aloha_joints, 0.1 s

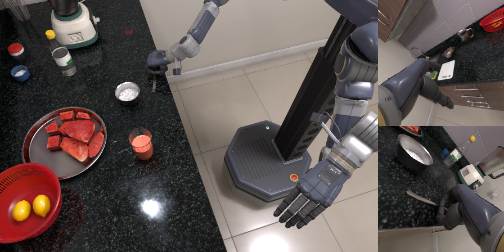R joints 45 63 -100 85 12 -71 81, 594 -258 5, 16 -19 -97, 90 -38 22, 0, tips 17 39 104, 20 51 105, 6 43 71, -10 40 64, -21 39 57. L joints 66 43 -12 120 34 -103 -1, 398 481 266, 32 12 -94, -85 -40 -34, 96, tips 15 12 123, 21 -106 124, 4 -106 125, -13 -107 122, -28 -104 102. Torso joints 656. Camera 693 612 954, -15 -51 -85, -96 29 -1
[1.160, 0.745, -0.211, 2.096, 0.592, -1.806, -0.024, 1.00, 0.015, 0.012, 0.123, 0.021, -0.106, 0.124, 0.004, -0.106, 0.125, -0.013, -0.107, 0.122, -0.028, -0.104, 0.102, 0.790, 1.095, -1.748, 1.491, 0.205, -1.240, 1.408, 0.00, 0.017, 0.039, 0.104, 0.020, 0.051, 0.105, 0.006, 0.043, 0.071, -0.010, 0.040, 0.064, -0.021, 0.039, 0.057, 0.656]

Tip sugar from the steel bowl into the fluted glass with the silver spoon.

[1.159, 0.746, -0.212, 2.096, 0.591, -1.806, -0.023, 1.00, 0.015, 0.012, 0.123, 0.021, -0.106, 0.124, 0.004, -0.106, 0.125, -0.013, -0.107, 0.122, -0.028, -0.104, 0.102, 0.789, 1.094, -1.749, 1.487, 0.205, -1.238, 1.408, 0.00, 0.020, 0.056, 0.095, 0.023, 0.036, 0.096, 0.006, 0.043, 0.068, -0.010, 0.040, 0.061, -0.020, 0.040, 0.055, 0.656]
